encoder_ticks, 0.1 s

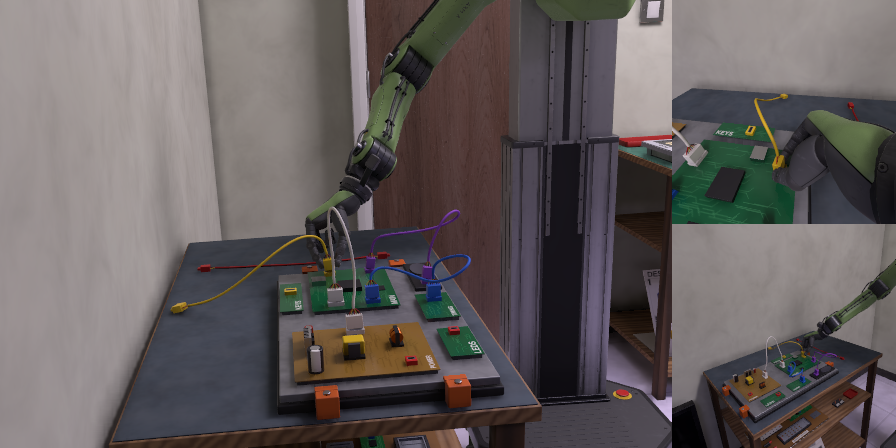R joints -10 42 66 -35 122, 386 -595 840, 54 3 -84, -7 -99 -8, 4, tips 16 34 124, 16 61 125, 7 45 63, -10 43 56. Torso joints 863. Base. Camera 1671 -613 1271, -96 3 -27, 4 100 -5
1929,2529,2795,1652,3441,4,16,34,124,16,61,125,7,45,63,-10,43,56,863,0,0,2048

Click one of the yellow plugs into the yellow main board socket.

1922,2532,2782,1697,3431,0,16,60,113,20,35,113,7,45,63,-10,43,56,862,0,0,2048
